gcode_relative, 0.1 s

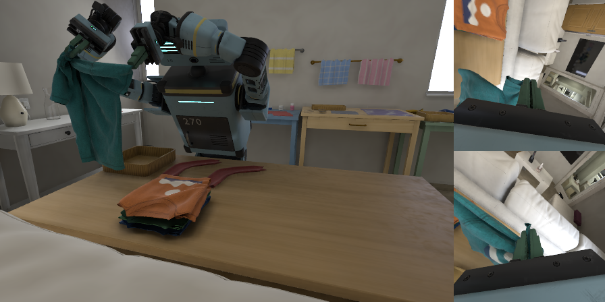R 613 -197 435, 82 1 -58, 47 -60 65, 6. L 600 5 397, 80 0 -60, 60 1 80, 2. Base. Camera 1242 486 354, -92 -30 -27, -31 95 0

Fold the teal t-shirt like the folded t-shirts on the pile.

T1 G91 G1 X-0.4 Y5.7 Z10.3 A-1.1 B-1.6 C0.2 S4.7
T2 G91 G1 X-0.5 Y4.0 Z6.4 A0.0 B-1.0 C0.0 S2.4
